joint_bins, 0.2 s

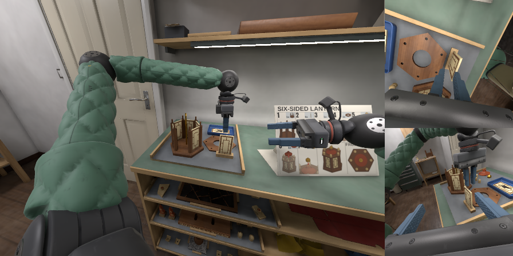R joints 85 34 -73 117 -45 39 -43, 583 148 217, -30 92 -26, 95 31 0, 110. L joints -31 120 42 120 120 -79 -7, 616 340 155, -2 -9 -100, -80 -59 7, 20. Torso joints 458. Base. Camera 126 68 419, 64 64 -43, 71 -71 0

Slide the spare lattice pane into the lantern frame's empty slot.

128 128 128 128 128 128 128 254 128 134 132 135 120 124 124 47 128 128 128 128
